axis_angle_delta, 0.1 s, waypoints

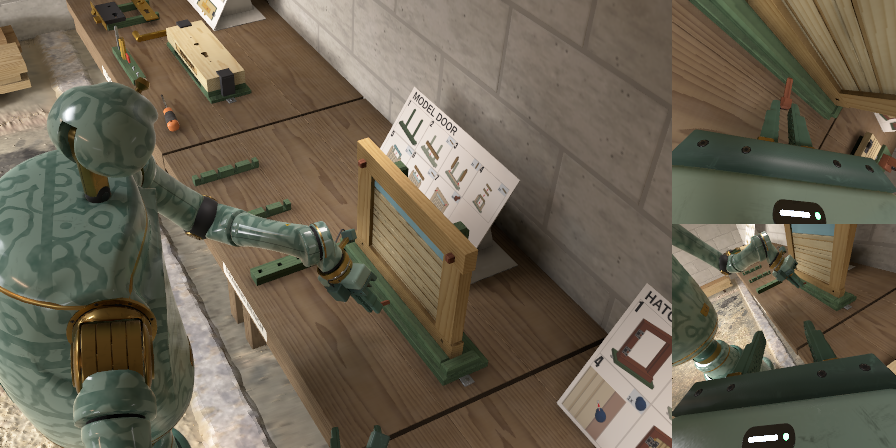R 387 -295 244, 15 93 -34, 99 -16 -1, 54. L 527 117 80, 55 -14 -82, 53 -70 47, 13. Base. Camera 187 -1024 1323, 17 74 -65, 98 -22 0

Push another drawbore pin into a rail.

right position: 0.0 0.1 0.0; rotation: 0.46 -0.86 0.21 1.0
left position: 1.0 -2.1 -0.4; rotation: 0.87 -0.20 -0.45 9.4; gripper: 0.0
